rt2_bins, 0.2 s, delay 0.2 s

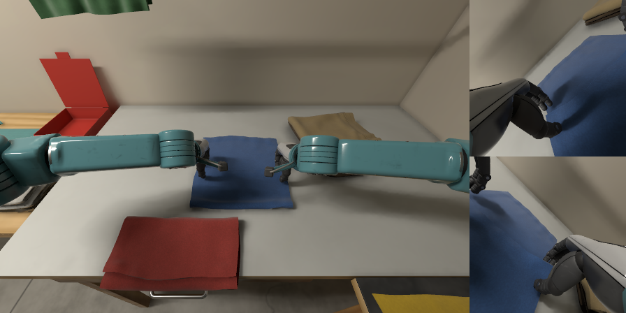R 544 -138 871, 9 0 -100, 100 0 9, 38, tips 15 20 124, 21 73 125, 4 74 125. L 559 94 872, 9 0 -100, -100 0 -9, 38, tips 15 -20 125, 21 -73 125, 4 -74 125. Base. Head 0 45. Camera 176 0 1300, 71 0 -71, 0 -100 0

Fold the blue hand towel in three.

0 136 128 128 128 125 128 153 128 128 128 128 128 128 128 128 128 136 128 128 128 124 128 154 128 128 128 128 128 128 128 128 128 128 128 128 128 128
